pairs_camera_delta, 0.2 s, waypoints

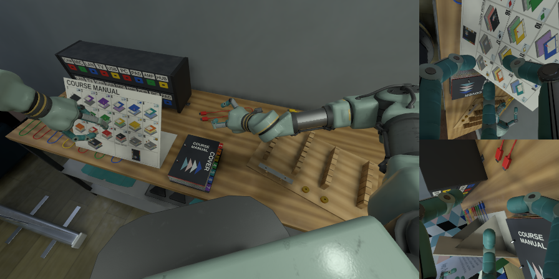R 48 -91 693, -51 -23 83, -14 97 18, 56, tips 0 -44 145, 28 16 135, -28 16 134. L -365 -41 558, 26 25 93, -46 -82 35, 40, tips 0 28 147, 24 -14 146, -24 -14 146. Base. Head -13 52. Camera 652, 0 -61 -79

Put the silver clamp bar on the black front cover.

R: position x=+60 y=+21 z=+7 rotation rx=-11.8 ry=+9.4 rz=+7.6 grip=-9 thumb thumb_x=+0 thumb_y=+12 thumb_z=-11 index index_x=-1 index_y=-1 index_z=-2 middle middle_x=+1 middle_y=+0 middle_z=-1 | L: position x=+0 y=+0 z=+0 grip=+1 index index_x=+0 index_y=+0 index_z=+1 middle middle_x=+0 middle_y=+0 middle_z=+1 | base forward=+0 left=+0 turn_left=+0.0
